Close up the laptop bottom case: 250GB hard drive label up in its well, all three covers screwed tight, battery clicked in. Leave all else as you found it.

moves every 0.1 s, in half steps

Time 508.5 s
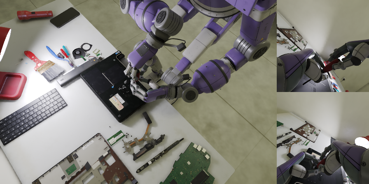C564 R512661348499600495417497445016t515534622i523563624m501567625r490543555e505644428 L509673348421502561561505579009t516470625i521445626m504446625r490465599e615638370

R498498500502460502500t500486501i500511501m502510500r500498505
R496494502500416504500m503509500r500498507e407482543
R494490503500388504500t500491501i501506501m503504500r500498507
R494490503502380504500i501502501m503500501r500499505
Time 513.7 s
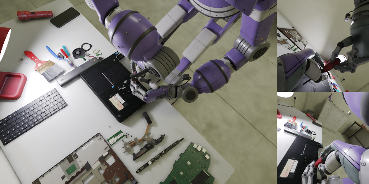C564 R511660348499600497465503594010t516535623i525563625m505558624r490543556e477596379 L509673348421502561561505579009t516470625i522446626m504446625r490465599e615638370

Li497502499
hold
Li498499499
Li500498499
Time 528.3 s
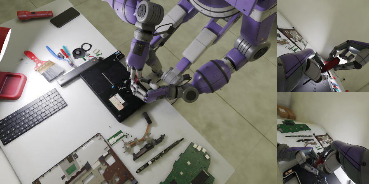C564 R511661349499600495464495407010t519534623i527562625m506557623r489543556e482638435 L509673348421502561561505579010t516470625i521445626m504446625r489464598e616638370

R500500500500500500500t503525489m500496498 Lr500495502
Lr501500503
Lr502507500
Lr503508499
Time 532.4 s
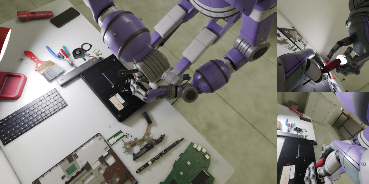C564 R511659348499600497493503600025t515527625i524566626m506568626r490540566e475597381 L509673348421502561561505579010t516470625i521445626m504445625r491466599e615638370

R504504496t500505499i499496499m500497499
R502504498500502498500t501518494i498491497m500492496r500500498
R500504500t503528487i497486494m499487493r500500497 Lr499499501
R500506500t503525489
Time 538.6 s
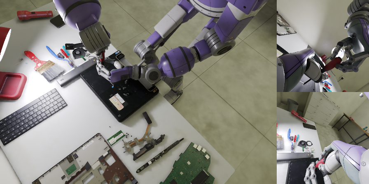C564 R475659369505600497495503600011t516535623i525559624m505563624r490537558e449585407 L473673370421502561561505579010t516470625i521445626m504446625r491466600e589644380

R500506500
R500508500
R500508500
R500506500
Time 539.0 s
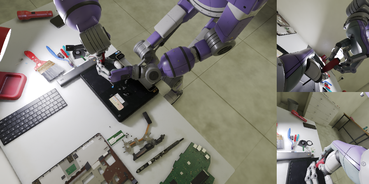C564 R475660369505600497495503600011t516535623i524559624m505563624r490537558e449586407 L473673370421502561561505579010t516470625i521445626m504446625r491466600e590644380

hold
hold
L500500500
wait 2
R500506502498508498500
R500508504498518498500
R500508504500534498500
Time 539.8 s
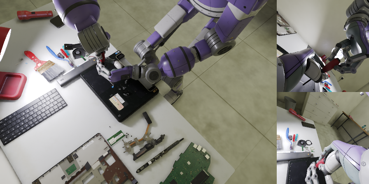C564 R475660370505600497501503600011t515535623i524559624m505563624r490537558e449586408 L473673370421502561561505579010t516470625i521445626m504446625r491466600e590644380

R500510504500548498500
R498510504500554498500
R500508504500548498500e491508525
R500508502500530498500e494504516
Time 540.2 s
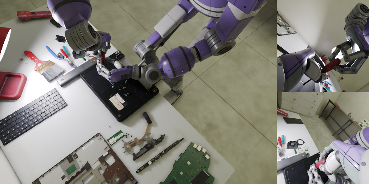C564 R474660370505600495534503594010t512535622i524557624m506565624r490537558e447588413 L473673370421502561561505579010t516470625i521445626m504446625r491466600e590644380

Re497502508
R500508500498504500500
hold
R500508500500502500500
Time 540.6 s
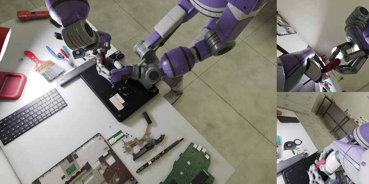C564 R474660370505600494539503592010t511535622i524557624m506565624r490537558e446588414 L473673370421502561561505579010t516470625i521445626m504446625r491466600e590644380

hold
R500508500500502500500
R500508502500510500500
R500508502500520500500
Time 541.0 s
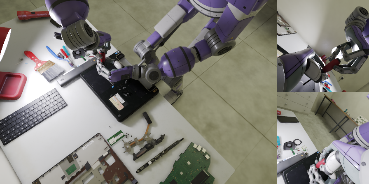C564 R474660370505600494541503591010t511535622i524557624m506565624r490537558e446588414 L473673370421502561561505579010t516470625i521445626m504446625r491466600e590644380

R500508502500526498500
R500508502500524498500
R498508502500516500500
R500508500
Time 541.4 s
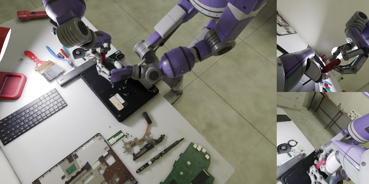C564 R474660371505600494554503584010t509535622i524556623m506565624r490537558e446589417 L473673370421502561561505579010t516470625i521445626m504446625r491466599e590644380

hold
hold
R500506498500484500500
R500504496500464502500
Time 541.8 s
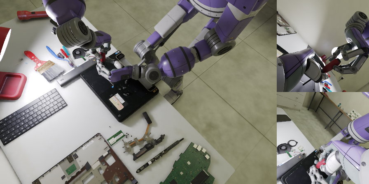C564 R474660371505600494551502586010t509535622i524556623m506565624r490537558e446589416 L473673370421502561561505579010t516470625i521445626m504446625r491466599e590644380

R500504496500456504500e509492471
R502504498500458504500 Lr499499500
R500506498500474502500
hold
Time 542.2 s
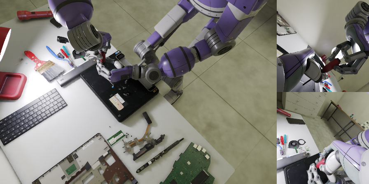C564 R475660370505600495525503597010t512535623i524557624m506564624r490537558e447587411 L473673370421502561561505579010t516470625i521445626m504446625r490465599e590644380

hold
Lr501501500
Lt499497499i503494499m502494500r501502486
Lt499501499i503490499m502490500r500495467
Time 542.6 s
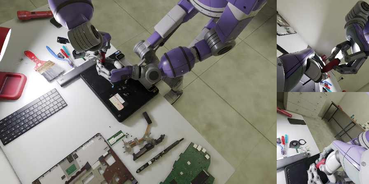C564 R474660370505600495525503597010t512535623i524557624m506564624r490537558e448587411 L473673370421502561561505579010t516470625i522445625m504444625r491466596e590644380

Li502491500m502491500
hold
hold
hold
hold
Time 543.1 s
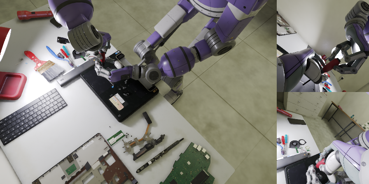C564 R474660370505600495525503597010t512535623i524557624m506564624r490537558e448587411 L473673370421502561561505579020t515471624i524436625m506435625r490460567e590644380

L504500498
L508500497
L511500495
L511500495
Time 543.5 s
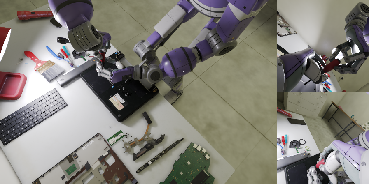C564 R474660370505600495525503597010t512535623i524557624m506564624r490537558e448587411 L475672369421502561561505579020t515471624i524436625m506435625r490460567e591644380

hold
hold
L500502500
hold
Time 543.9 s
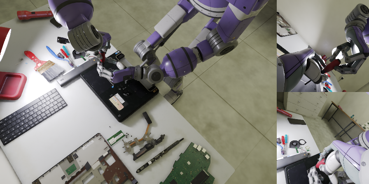C564 R474660370505600495525503597010t512535623i524557624m506564624r490537558e448587411 L476673369421502561561505579020t515471624i524436625m506435625r490460567e592644380

Lt500498500i500503500m500502500
L500500500t500496500i500505500m500505500
Li500505500
Lt500497500i500505500m500505500
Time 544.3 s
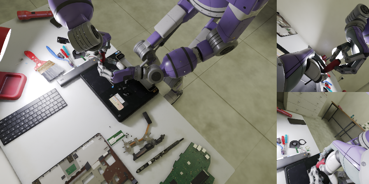C564 R474660370505600495525503597010t512535623i524557624m506564624r490537558e448587411 L476673369421502561561505579013t515468624i524440626m506440625r490460567e592644380

Lt500502500i500501500m500505500
Lm500505500
Lt500499500i500503499m500500499
Lt501493499i499505499m500502499r500500498
Lt501488497i499508498m500504497r500500497
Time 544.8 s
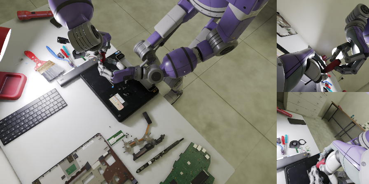C564 R474660370505600495525503597010t512535623i524557624m506564624r490537558e448587411 L476673369421502561561505579012t515468624i524441626m506442625r490460566e592644380

Lt501486496i498509497m500507497r500500497
Lr500500497
Lr500500497
Lr500500497
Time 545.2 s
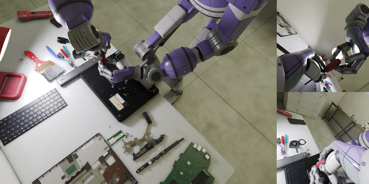C564 R474660370505600495525503597010t512535623i524557624m505564624r490537558e448587411 L476673369421502561561505579009t515467624i523442625m507443625r490460561e592644380

Lr500500497
hold
Rt505520493i498492497m500487495 Lr500499497
R500504500t502507498i499497499m500495499
Rt500499500i500501500m500501500
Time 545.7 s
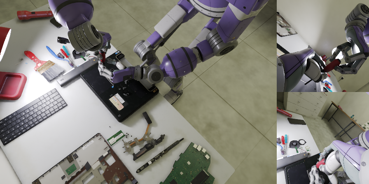C564 R475660370505600495525503597011t512534623i524557624m506564624r490537558e448587411 L476673369421502561561505579009t515467624i523442625m507443625r490459558e592644380

R500502500t500499500i500501500 Lr500499499
Rt500499500i500502500m500502500
Rt501499500i500503500m500502500
Rt501493500i500507501m500506500r500500501 Lr500499499
